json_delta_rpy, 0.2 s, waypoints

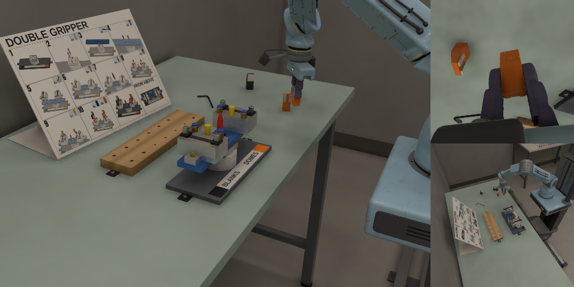R 474 -201 87, 0 0 -100, -61 79 0, 21. Base. Camera 97 1002 549, 41 -79 -45, -88 -47 2

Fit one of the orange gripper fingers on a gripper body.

{"arm": {"position": {"x": 4.0, "y": 48.6, "z": 21.6}, "rotation": {"roll": 0.0, "pitch": -0.1, "yaw": -7.2}, "grip": 0.00}, "base": {"forward": 0.0, "left": 0.1, "turn_left": 0.0}}
